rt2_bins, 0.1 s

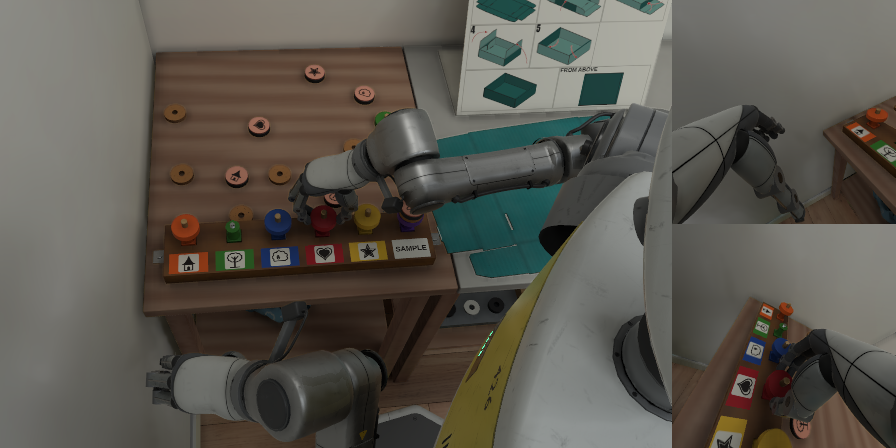R 417 -279 851, -3 2 -100, 94 33 -2, 37, tips 14 22 134, 26 76 135, 7 76 135, -11 46 61. L 409 46 927, 19 -29 -94, -86 -51 -2, 104, tips 9 10 133, 25 -112 135, 6 -113 135, -11 -113 131. Base. Camera 202 209 1718, 19 -48 -86, -88 -47 7

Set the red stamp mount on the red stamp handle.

0 128 129 128 126 128 90 200 128 128 128 128 128 128 128 128 128 128 128 128 128 128 128 128 128 128 0 128 128 128 128 128 128 128 128 128 128 128 128 128 128 128
